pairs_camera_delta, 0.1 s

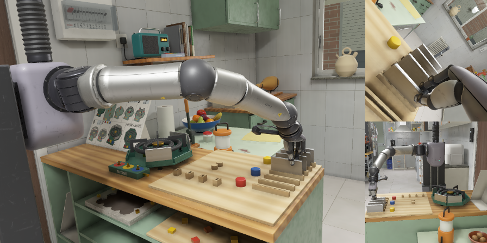R 345 122 872, 13 96 26, 63 -28 73, 1, tips 13 31 105, 20 44 106, 6 44 106, -8 34 55. Base. Camera 390, -8 -98 -20

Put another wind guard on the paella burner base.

position x=-2 y=-18 z=-3 grip=-1 thumb thumb_x=+1 thumb_y=+13 thumb_z=-5 index index_x=-2 index_y=-7 index_z=-3 middle middle_x=-1 middle_y=-4 middle_z=-3 ring ring_x=+0 ring_y=+0 ring_z=-2 | base forward=+0 left=+0 turn_left=+0.0
